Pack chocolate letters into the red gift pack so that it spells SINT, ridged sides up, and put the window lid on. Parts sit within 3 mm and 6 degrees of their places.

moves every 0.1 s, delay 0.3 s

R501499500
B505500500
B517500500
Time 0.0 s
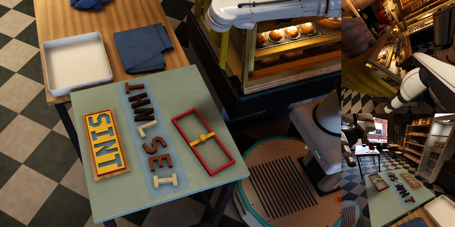C555 R566685507484554583599511512136t521485675i530648677m506649678r482650673l460647646e645633434

B533500501
B546500501
B552500501
B552500501
B546500501
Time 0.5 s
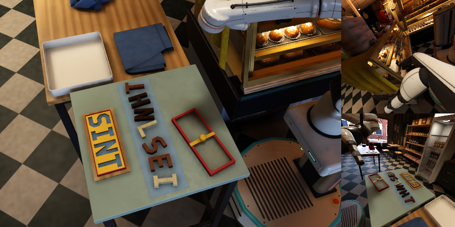C555 R557684504483554583599511512136t521485675i530649677m506649678r482650673l460647646e638633431

B535500500
B520500500
hold
hold
hold
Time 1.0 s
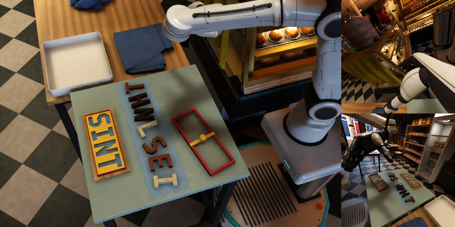C555 R533685496484554583599511512136t521484675i530648677m506649678r482650673l460647646e614633423

hold
hold
hold
hold
hold
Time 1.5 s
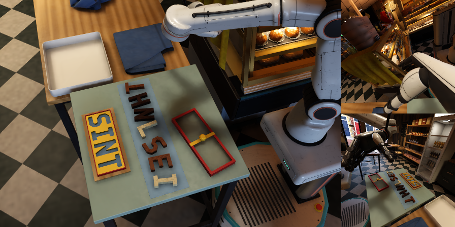C555 R533685496484554583599511512136t521484675i530649677m506649678r482650673l460647646e612633423

Ri499500500m500490500r500498500
Ri496500500m500463493r500472500l501489505
Ri493500499m501429466r501427480l505450508
Ri493500499m503429436r503414438l510415480
Rm503458445r503445427l509425439
Rm502487470r502483452l507465439
Rm500497490r501499485l500497466
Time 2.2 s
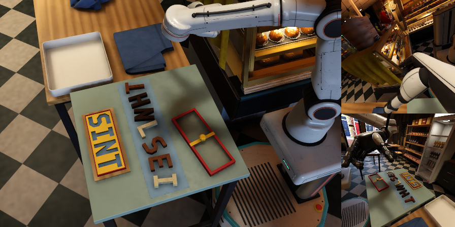C555 R533685496484554583599511512112t521485675i524648677m506588656r483592662l463611655e612633423

Rm500499492r501500497l500501491
Rr500500497l501500497
Rr500500497l501500497
Rr500500497l500500497
Rr500500497l500500497
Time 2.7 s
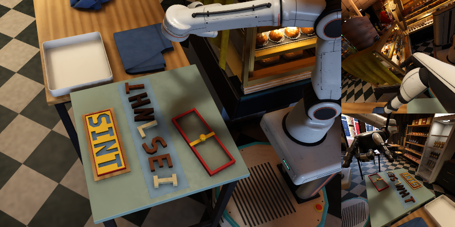C555 R533685496484554583599511512100t521484675i521648676m508562607r486557599l470555590e612633423

Rr500501498
Rl500501498
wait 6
R497506490500495498500t500505501i500488502
R493512480500488496500t500510501i500482502
R490518470500483494500t500512501i500483501
R487522464500479493500t500513500i500487500
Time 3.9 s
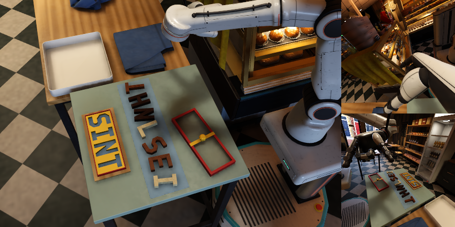C555 R533685496483554583599511513099t521484675i521648676m508562605r486557594l470556585e612633423

R485524461500477492500t500512500i500487500
R486524461499477493500t500512500i500487500
R486524462498477493500t500513500i500487500
R485524462498476493500t500512500i500488500
R484524462498476493500t500511500i500495500
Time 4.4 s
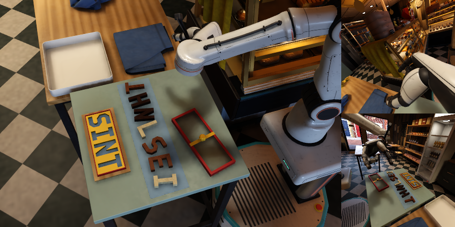C555 R524696477462556573588498547066t522504677i522621678m508562605r486557594l470556585e618631419

R484524462497476493500t500511500i500496500
R484524462497476493500t500501500i500497500
R484524462497476493500t500509499i501486498m500500498r500500497l500500498
R483524463496476493500t500502500i499500500m500500501r499500500l501500500
R482523463496476493500t500506500i500497500m500500501r499500500
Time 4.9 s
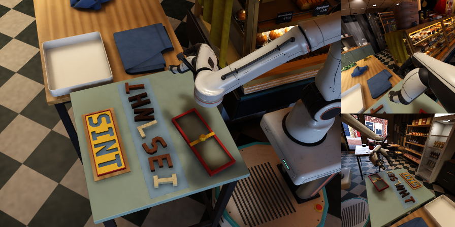C555 R514710455442564551559489580041t522522677i522608678m509562605r486557594l470556585e624630416

R483523463496476494500t500500501i499506501r500500501l500500501
R482523463495476494500
R482523463495476493500t500499500
R482523464495476493500
R483520467495479495500i500501500
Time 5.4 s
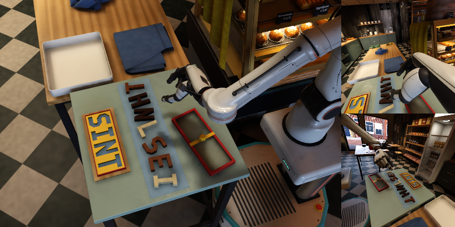C555 R504725432435574521518489598035t522526677i522604678m509562605r486557593l470556584e627630416

R485517472495482496500
R489512479496486496500
R492508486497490497500
R495503493498494499500
hold
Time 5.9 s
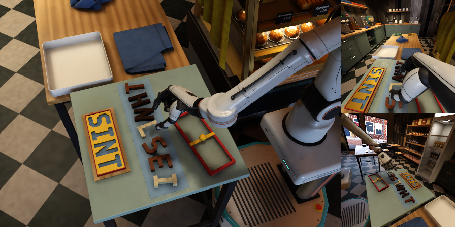C555 R495737413441581491480496598037t522526677i522607678m509562605r486557593l469556584e624630415

hold
hold
hold
hold
R501499501
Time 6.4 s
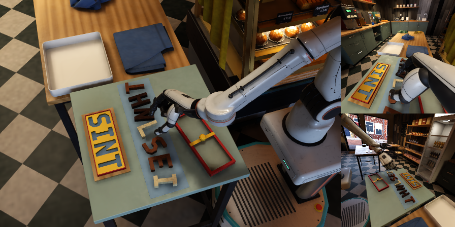C555 R493738410444581486473499596037t522526677i522607678m509562605r486557593l469556584e623630415

hold
R501499501
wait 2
R500501501
R500507501e500508500
R501515500e501516500
R501521500e499521500
R500525500e497521499
R500524501e498521499
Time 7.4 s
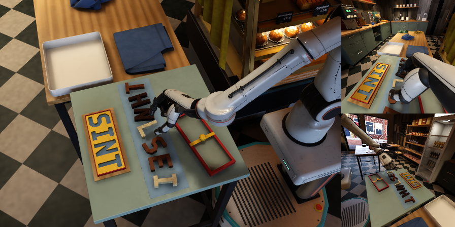C555 R493740410444581486473499596037t522526677i522607678m509562605r486557593l469556584e623631415

R501521501e499521500
R501518500e501520500
R501519500e500520500
R500520501e500520500
R500519501e500520500
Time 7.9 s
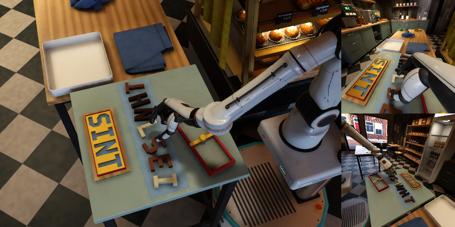C555 R493752410444581486473499596037t522526677i522607678m509562605r486557593l469556584e623643414

R501515500e503520501
R501507500e504514501
hold
hold
hold
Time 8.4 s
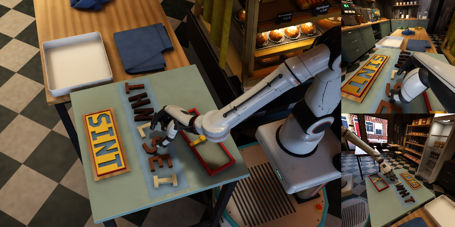C555 R493763410444581486473499596037t522526677i522607678m509562605r486557593l469556584e623654415

hold
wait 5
R501501500
R502508500
R503515501
R503520501499500500500
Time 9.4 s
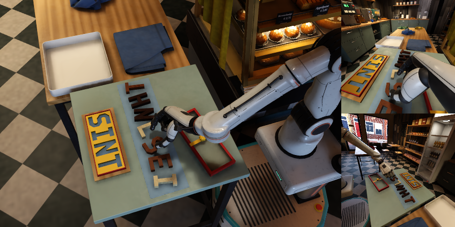C555 R493763410444581486473498596037t522526677i522607678m509562605r486557593l469556584e624655415

R503522501
R503520501
R502517500
R501512500
R501508500
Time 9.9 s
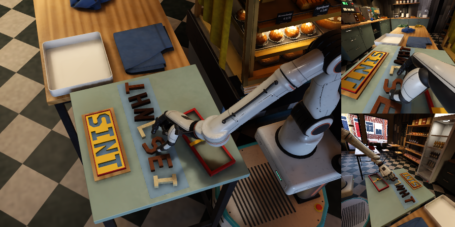C555 R494772410444581485473499596037t522526677i522607678m509562605r486557593l469556584e619656413

R500507501t499503500i500497500
Rt498505500i499495500
hold
R500507500i499495500
Rt498506500i499494500
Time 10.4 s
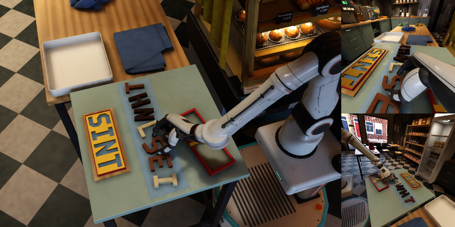C555 R495776410443581484473500596037t523526677i522607678m509562605r486557593l469556584e616657413

hold
Ri499493500
Rt498507499i499492499
Ri500491499
Ri500491499
Rt498501500
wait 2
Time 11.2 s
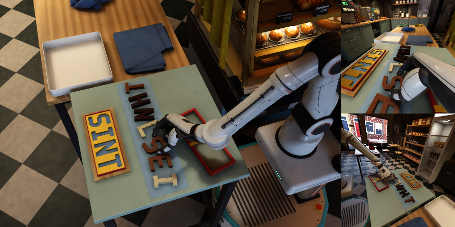C555 R495776410443581485473499596035t523527677i522605679m509562605r486557593l469556584e616657412

Ri500491499
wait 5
Rt498504499i500494498
Rt498508499i500490498m500500497r500500498l501500498
Rt498511499i500488498m500499495r500500496l501501496
Rr500500496
Rt498509499m500500495r500500496l501501496
Rt498510499i500493499m500500495r500500496l501501497
Rt498509498i500493499r500501496l501501497
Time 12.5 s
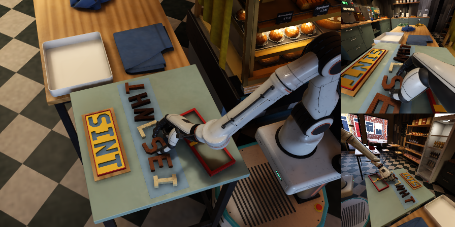C555 R495776410443581484473499596031t524529677i522600678m509562602r486557591l470556582e616657413

Rm500500496r500501496l500501497
R500500500500500500500t497508499i500493499m500500496r500501496l500501497
hold
Rt499505500i501493499m500501497r499501497l500501497
Rt500506499i501492498m500501497r499501497l500501497
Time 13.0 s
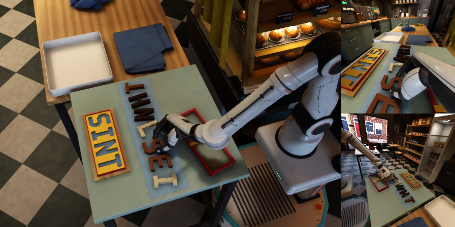C555 R494776410443581485473499596021t524535676i522594677m509561595r486558585l470558577e616657412

R500500500i501491498m500502498r499502498
Rt500506499m500502498r500502498
Rr500502499
hold
hold
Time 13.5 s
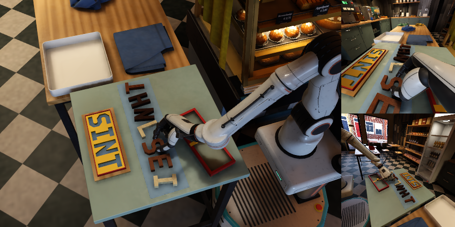C555 R494776410443581484473500596019t523538676i522592677m509563590r486559580l469560572e617657413

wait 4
Rt500504499i500496499r501500500l499500500
Rt500501500i500499500
Rt500499500i500501500
Rt500498500i500502500
Rt500497500i500502500
Rt500496500i500503500r499500500l501500500
Rt499491500i500509500m500499505r499498503l502498503
Rt499491500i500511500m500498510r499497509l501499505
Rt498492500i500510500m500497511r499499507l501498505
Rt498494501m500500509r500499504l501496505
Rt498498501i500501501m500500507r500499507l501498508
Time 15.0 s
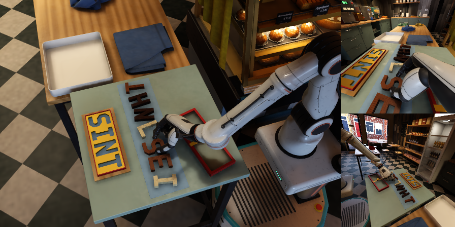C555 R494776410443581485473500596026t523533676i522597678m509564590r486560580l469559573e616657413

Rt499502500i500498500l501499506
R501500500t499507499i500494499m500500499r500500502l501501501
Rt500510499i501491499m500500495r500500496l501501496
hold
R500498501500501500500t499496501i499502501m500500503r500500503l500500503
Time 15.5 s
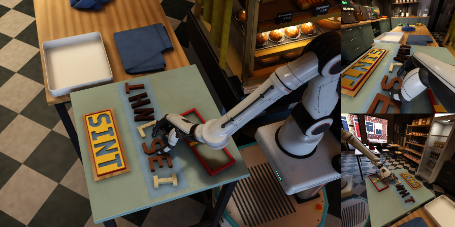C555 R494776410443581484473500596035t522528677i522606678m509561605r486557593l470555584e617657413

R500495500500503500500t498492501i499505501m500500503r500500503l500500503
R500492499501505500500t499490501i499507501m500500503r500500503
R499491497501509500500t500495500m500501502r500500501l500500501
R498492496500511500500t500498500
R498494495500511499500
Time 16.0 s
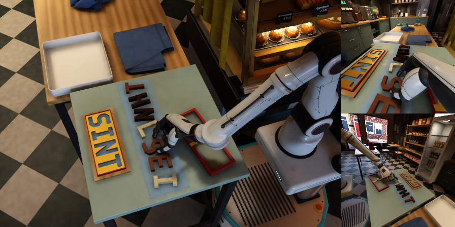C555 R494775410443581486475500597030t521531677i522602678m509561603r486557592l470556583e617657412

R499496497500509499500
R500497497500506500500
R500499499500503500500
R500499500500501500500
hold
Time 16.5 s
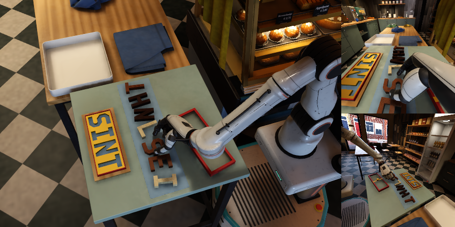C555 R494772408442581497493499600037t521526677i521606678m509562605r486557593l469556584e613658409

hold
hold
hold
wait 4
R497503498500498501500
R495506496500496501500
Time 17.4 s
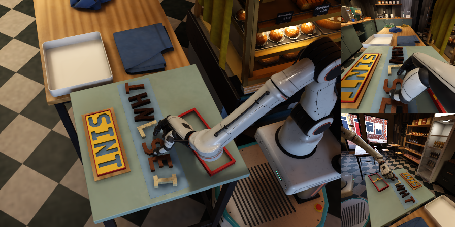C555 R494771408442581498496499600037t521526677i521606678m509562605r486557593l469556584e612659408

R497508498
R499507500
hold
R501501500
hold
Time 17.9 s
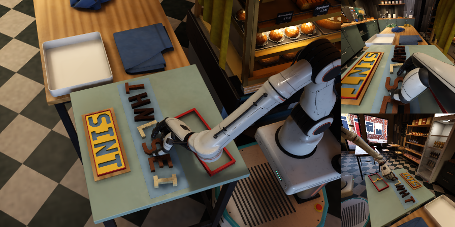C555 R492774407441581496492499600036t522527677i521606678m509562605r486557593l469556584e611659408

Rt500506500i500494500
hold
Rt500501500i500493500
Rt500503499i500495499
Rt500507498i501492498m500500497r500501497l501500498
Rt500511498i501491498m500499495r500500496l501501496
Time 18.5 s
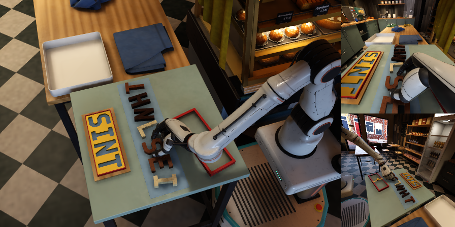C555 R492775407441581496492499600032t522529677i521604679m509562605r486557593l469556584e610659408

Rr500500496
Rm500500495r500500496l501501496
Rt501510499m500500496r500500496l501501497
Rm500500496r500501496l501501497
Rm500500496r500501496l500501497
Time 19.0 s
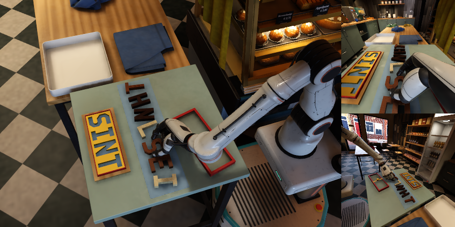C555 R492775407441581496492499600031t521530676i522602678m509561601r486557590l470557581e610659407

R500494501m500500496r500501496l500500497
R499484502m500500496r499501496l500501497
R490477506m500501496r499501497l500501497
R475477514500501500500
R463481520m500502498r500502498l500501498
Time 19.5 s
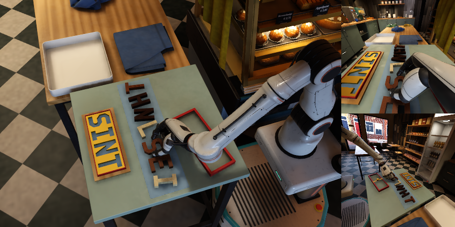C555 R492774407441581496492499600031t522530677i521602678m509562594r486558584l470558576e610659408

R457486523500501501500
R454490525500501501500
R453493525500502501500
R454494525
R454496524
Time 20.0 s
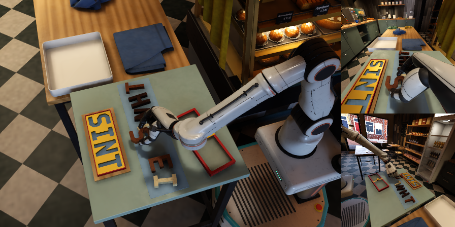C555 R477764415442581497493499600032t522530677i521602678m509564589r486560580l469560572e606661410

R454498525500501502500
R455502524500502502500
R460504522
R466507518501501501500
R477509513
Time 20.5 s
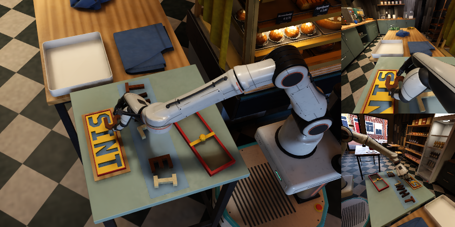C555 R451762428442581498496500600032t522530677i521602678m509564589r486560579l469560572e588670412

R488512507
R496509502
hold
hold
hold
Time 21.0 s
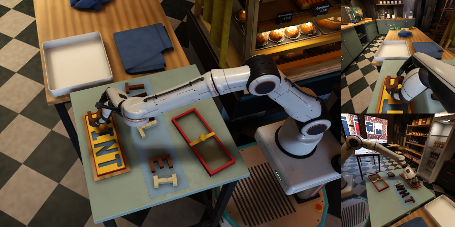C555 R435767437442581499497499600032t522530677i521602678m509564589r486560579l469560572e575681414

hold
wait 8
R501499499
R501501499501499500500
R502502499502498500500
R502503499502498500500
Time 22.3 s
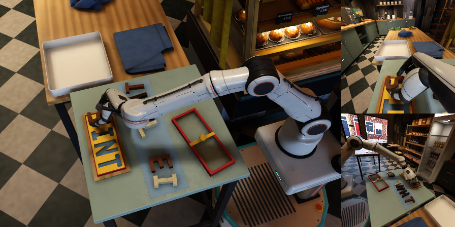C555 R435768437441581499497499600032t522530677i521602678m509564589r486560579l469560572e574681414

R501503499502498500500
R501504500
R501504500
R501503500
R501502500
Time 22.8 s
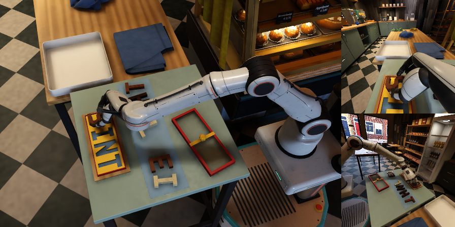C555 R435770436441581500494496600032t522530677i521602678m509564589r486560579l469560572e574681413

R502502500
hold
R501500500
hold
hold
